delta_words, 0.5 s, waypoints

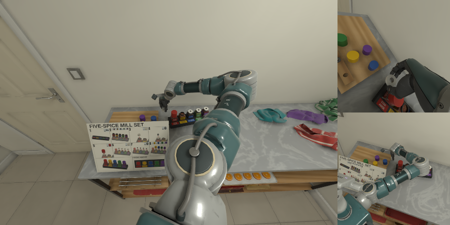R -33 550 589, 6 99 -11, -46 12 88, 29, tips 15 25 124, 24 69 126, 6 68 124, -10 42 56, -22 41 51. Base. Head -70 45. Camera 709, 0 71 71, 100 0 0

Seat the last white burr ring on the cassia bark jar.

R right 119 down 4 away 18 tipnear 2 cw 3 tipright 1 close 14t501511498i499494498m500496499r500500500l500499501 B500500500 E500500
